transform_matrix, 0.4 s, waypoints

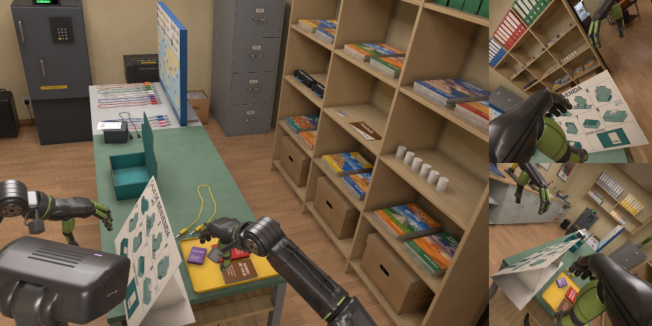R 429 -155 1181, 18 18 -97, 68 68 26, 75, tips 15 2 125, 21 92 125, 4 92 125, -13 92 121, -27 92 108. L 429 165 1173, 17 -19 -97, -69 68 -25, 75, tips 15 -2 124, 21 -92 126, 4 -92 125, -13 -92 122, -27 -92 108. Base. Camera -300 -288 1899, 85 9 -52, 15 -99 7
right matrix: -0.708 0.683 0.180 0.429 0.706 0.684 0.183 -0.155 0.002 0.257 -0.966 1.181; gripper: 0.075; thumb: 0.015 0.002 0.125; index: 0.021 0.092 0.125; middle: 0.004 0.092 0.125; ring: -0.013 0.092 0.121; little: -0.027 0.092 0.108
left matrix: -0.705 -0.689 0.169 0.429 -0.709 0.679 -0.190 0.165 0.016 -0.254 -0.967 1.173; gripper: 0.075; thumb: 0.015 -0.002 0.124; index: 0.021 -0.092 0.126; middle: 0.004 -0.092 0.125; ring: -0.013 -0.092 0.122; little: -0.027 -0.092 0.108
base: 0.000 0.000 0.000

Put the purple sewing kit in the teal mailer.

right matrix: -0.708 0.683 0.179 0.430 0.706 0.683 0.186 -0.158 0.004 0.258 -0.966 1.180; thumb: 0.015 0.001 0.125; middle: 0.004 0.091 0.125; ring: -0.012 0.092 0.121; little: -0.027 0.094 0.108
left matrix: -0.705 -0.689 0.169 0.429 -0.709 0.679 -0.188 0.162 0.015 -0.252 -0.968 1.173; middle: 0.004 -0.092 0.126; ring: -0.012 -0.092 0.122; little: -0.027 -0.093 0.108
base: 0.005 -0.048 0.066
